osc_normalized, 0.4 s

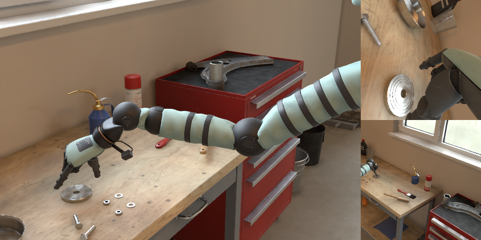R 614 459 58, 45 -3 -89, 21 98 7, 72, tips 15 -13 123, 26 105 125, 5 44 74, -11 40 66, -27 38 59. Base. Camera -423 1016 677, 69 -63 -37, -67 -74 -1

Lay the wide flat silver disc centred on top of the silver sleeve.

[0.059, 0.000, -0.215, -0.002, 0.001, 0.066, -0.49, 0.000, 0.000, 0.000, 0.000, 0.000, 0.000, 0.000, 0.000, 0.000, 0.000, 0.000, 0.000, 0.000, 0.000, 0.000, 0.000, 0.000, 0.000]
